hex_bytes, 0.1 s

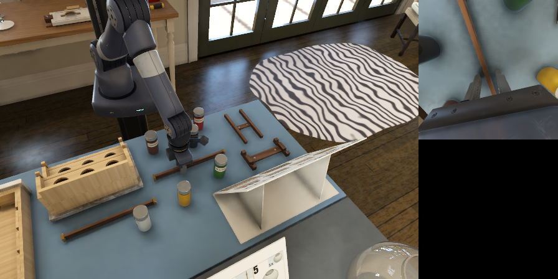R -64 799 557, 1 100 0, 45 0 -89, 34. Base. Camera 820, 4 75 66, 100 -5 0

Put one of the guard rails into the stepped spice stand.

800800800800800800FFF800800800
